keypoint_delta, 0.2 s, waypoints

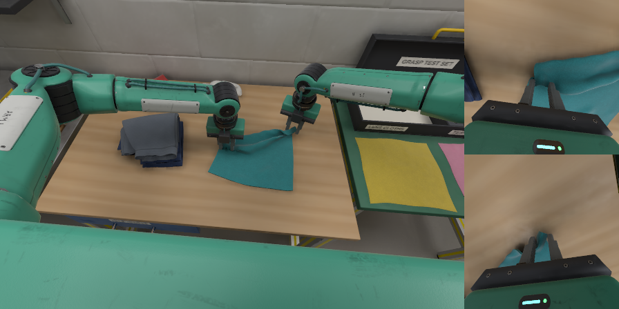R 216 604 497, -1 100 0, 91 1 -42, 25. L -19 608 424, 0 100 0, 100 0 -9, 28. Base. Head 5 57. Camera 1439, 0 84 54, 100 0 0

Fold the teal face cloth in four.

R504490498487499502507500496 L499491498508500500491500502 B500500500
